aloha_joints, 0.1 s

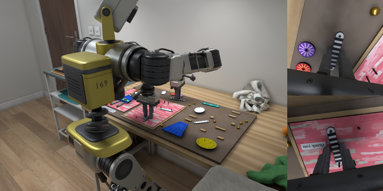R joints 85 7 -113 120 74 -72 -75, 241 13 30, 0 0 -100, -20 98 0, 22. L joints 80 10 -101 63 87 -74 -21, 521 44 24, 0 0 -100, -96 -27 0, 15. Torso joints 390. Base. Camera -427 -668 555, 63 67 -40, 72 -70 -3
[1.404, 0.177, -1.766, 1.092, 1.527, -1.297, -0.366, 0.14, 1.492, 0.118, -1.976, 2.092, 1.287, -1.257, -1.304, 0.20, 0.390, 0.000, 0.000, 0.000]

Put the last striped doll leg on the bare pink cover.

[1.403, 0.177, -1.766, 1.087, 1.527, -1.296, -0.369, 0.10, 1.502, 0.120, -1.965, 2.101, 1.302, -1.266, -1.302, 0.20, 0.390, 0.000, 0.000, 0.000]
